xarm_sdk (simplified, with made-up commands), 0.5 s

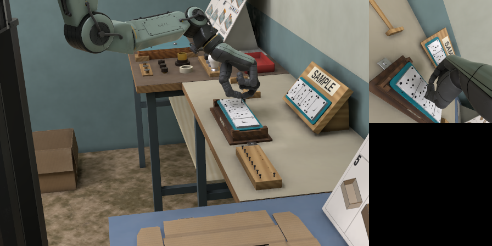R 515 254 62, 11 -43 -90, 97 23 0, 0, tips 22 46 128, 25 64 131, 8 53 85, -14 49 76. Base. Camera 528 -1388 619, -10 93 -36, 99 9 -4
arm.set_servo_cartesian([514.7, 253.8, 61.7, 179.8, 26.4, 103.4])
arm.set_gripper_position(0)
arm.move_thumb(22.0, 46.3, 128.4)
arm.move_index(24.8, 64.5, 131.2)
arm.move_middle(8.1, 52.5, 85.5)
arm.move_ring(-13.6, 49.4, 75.9)
base.move(0.0, 0.0, 0.0)

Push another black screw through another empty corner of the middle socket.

arm.set_servo_cartesian([513.1, 263.2, 58.8, 180.1, 25.9, 103.6])
arm.move_thumb(22.2, 47.5, 127.8)
arm.move_index(25.1, 63.0, 130.2)
arm.move_middle(8.0, 52.4, 85.5)
arm.move_ring(-13.6, 49.0, 76.1)
base.move(0.1, 0.0, 0.0)
